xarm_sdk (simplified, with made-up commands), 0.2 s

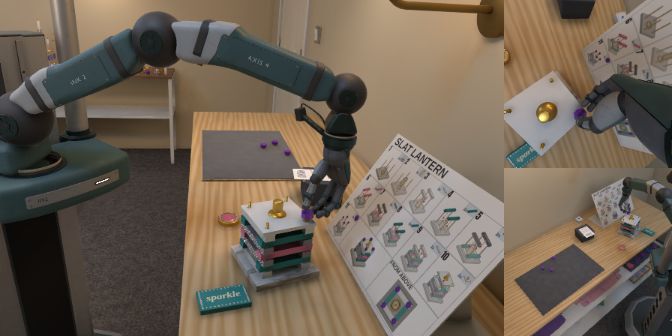R 574 325 161, -18 -57 -80, 24 76 -60, 21, tips 14 29 124, 21 65 125, 4 65 125. Base. Camera 918 -321 545, -57 72 -39, 77 63 5
arm.set_servo_cartesian([573.9, 325.1, 160.5, -143.0, 0.0, 162.6])
arm.set_gripper_position(188)
arm.move_thumb(14.4, 29.1, 123.9)
arm.move_index(21.0, 65.3, 125.2)
arm.move_middle(4.0, 65.4, 125.3)
base.move(0.0, 0.0, 0.0)

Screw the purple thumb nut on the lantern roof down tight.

arm.set_servo_cartesian([570.5, 324.5, 160.3, -143.0, 0.0, 177.6])
arm.move_thumb(14.6, 29.6, 123.9)
arm.move_index(21.0, 64.5, 125.2)
arm.move_middle(4.1, 65.7, 125.3)
base.move(0.1, 0.0, 0.0)
